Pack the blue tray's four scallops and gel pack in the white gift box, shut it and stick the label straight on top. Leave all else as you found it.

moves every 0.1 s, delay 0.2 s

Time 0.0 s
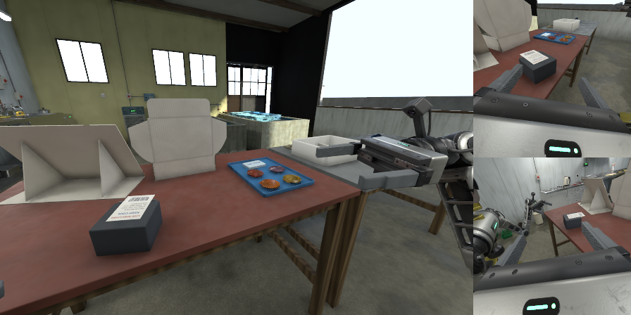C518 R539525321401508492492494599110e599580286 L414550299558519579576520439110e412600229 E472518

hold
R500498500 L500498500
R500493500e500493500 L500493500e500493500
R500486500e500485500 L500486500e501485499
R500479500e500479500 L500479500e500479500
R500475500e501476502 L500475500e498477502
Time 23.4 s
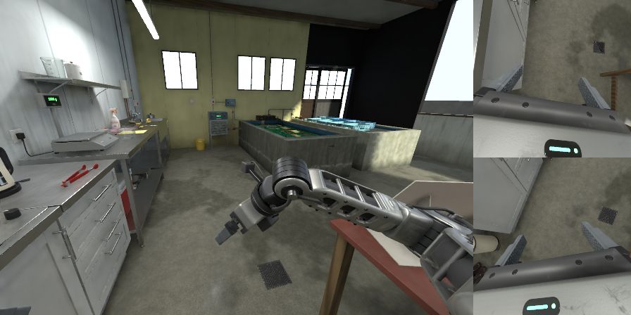C518 R497575343456581539567500574110e587558314 L402575293492581558599500514110e376562204 E472518

B572498466
B574498466
B575498465
B575497464
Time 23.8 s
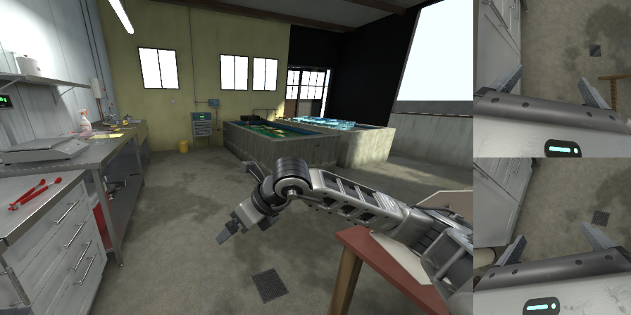C518 R497575343456581539567500574110e587558317 L402576293492581558599500514110e374562209 E472518

B576497464
B576497464
B576498464
B576498465
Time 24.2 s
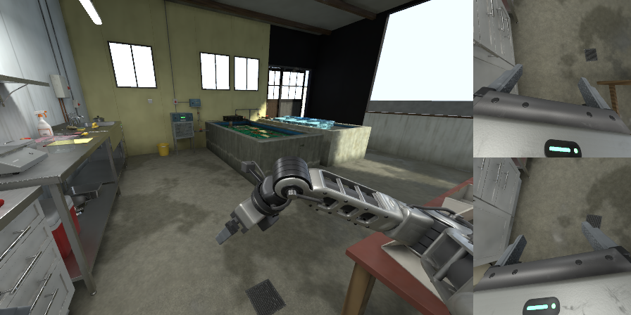C518 R497575343456581539567500574110e588558314 L402576293492581558599500514110e376562204 E472518

B575498465
B574497465
B573497465
B571498467
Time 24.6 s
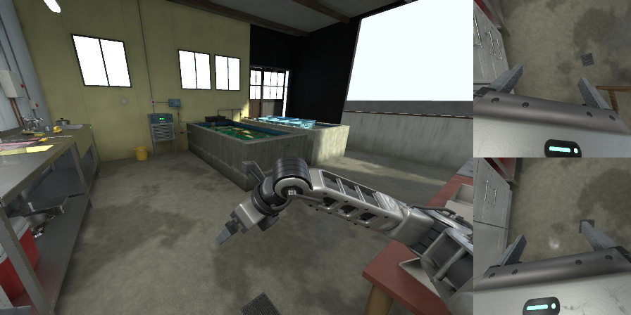C518 R497575343456581539567500574110e588558314 L402576293492581558599500514110e376562204 E472518

B569498468
R500500499 B567498469
B565498469
B562499470
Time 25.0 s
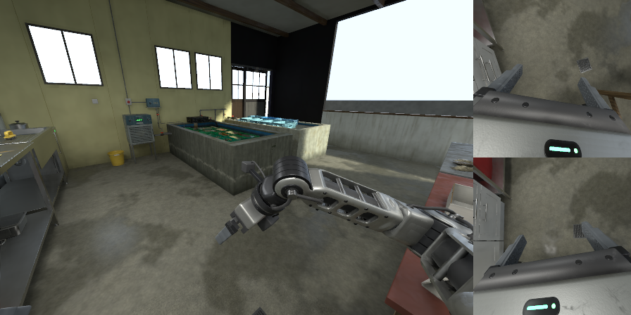C518 R497575343456581539567500574110e588558314 L402576293492581558599500514110e376562204 E472518

B559499472
B556499474
B552499476
B548499477
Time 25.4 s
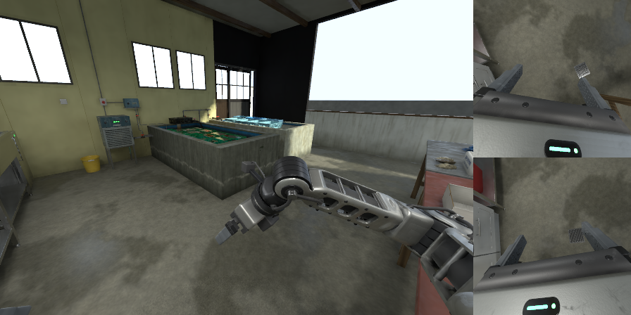C518 R497575343456581539567500574110e588558314 L402576293492581558599500514110e376562204 E472518

B545499479
B541499481
B537499483
L500499499 B532499485
